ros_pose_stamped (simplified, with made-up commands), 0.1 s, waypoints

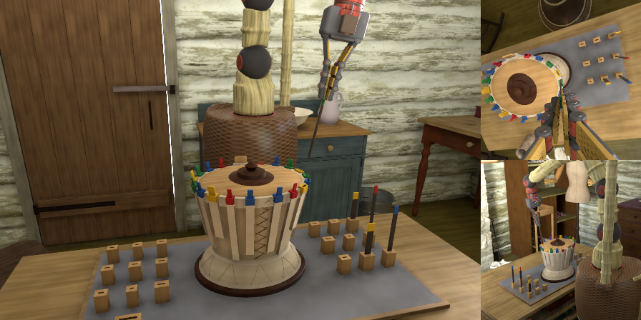R 545 -101 459, -7 -18 -98, 46 87 -19, 2. Base. Camera 1141 -642 551, -84 44 -32, 47 88 0
pose: {position: {x: 0.5452, y: -0.1011, z: 0.4592}, orientation: {x: -0.241, y: -0.966, z: 0.094, w: 0.012}}
gripper: {position: 0.0018}
base: {forward: 0.0000, left: 0.0000, turn_left: 0.000}

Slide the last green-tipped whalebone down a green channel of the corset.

pose: {position: {x: 0.5520, y: -0.1218, z: 0.4512}, orientation: {x: -0.189, y: -0.976, z: 0.102, w: 0.014}}
gripper: {position: 0.0002}
base: {forward: -0.0004, left: -0.0004, turn_left: -0.001}
